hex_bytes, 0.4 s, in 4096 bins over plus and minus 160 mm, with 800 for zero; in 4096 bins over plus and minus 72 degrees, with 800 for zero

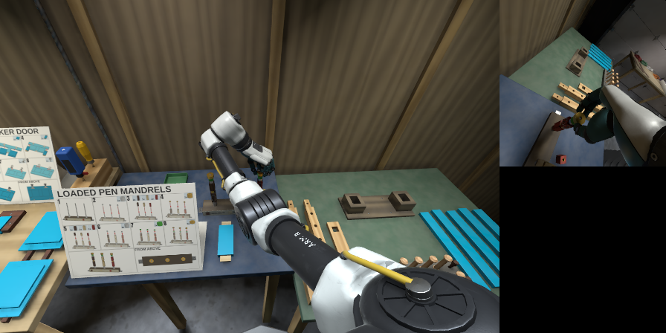R 37 551 590, 0 100 0, 100 0 -2, 17, tips 15 31 124, 23 64 125, 6 62 125, -10 40 64, -21 40 57. Base. Head -33 41. Camera 1557, 0 67 75, 100 0 0

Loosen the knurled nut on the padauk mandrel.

8058008018037FE44CFAE80481E7F78077ED7FF7FB7E17EE8017FF7C980980E7DE800800800800800
